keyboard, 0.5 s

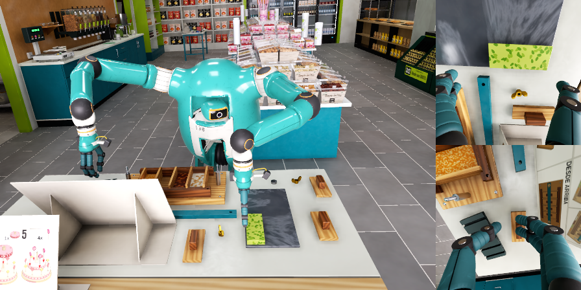R -468 533 1034, 0 100 1, -21 1 -98, 23, tips 0 -21 145, 12 20 147, -12 19 147. L 53 612 881, 1 100 1, -6 1 -100, 126, tips 0 89 137, 12 -88 138, -12 -87 138. Base. Camera 696, -2 40 91, 100 5 0

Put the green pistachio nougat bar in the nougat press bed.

R> x1 L> d30 f23 s23
